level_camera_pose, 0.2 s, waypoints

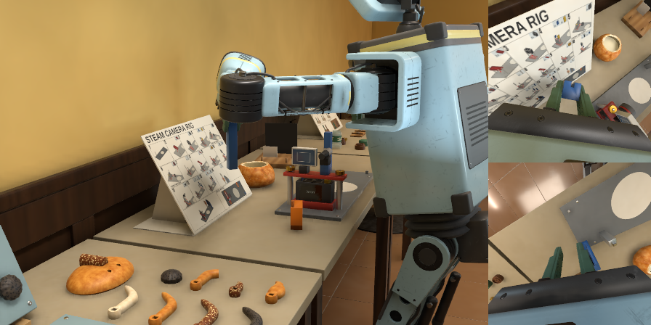R 412 317 2071, -1 100 0, -60 0 -80, 27. L -42 264 1628, -21 82 54, 93 0 36, 25. Base. Camera 1376, 0 22 97, 100 2 0
R603579768499600500440500420027 L490566657479582554593500536025 B500500500

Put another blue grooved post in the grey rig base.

L499569668479582554593500536000
